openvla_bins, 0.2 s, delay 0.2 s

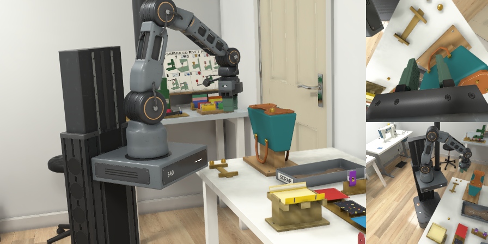R 179 -55 1967, 7 98 18, 42 -19 89, 34. Base. Camera 543, -6 -98 -18

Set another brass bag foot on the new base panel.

110 164 148 124 70 118 91 128 128 128
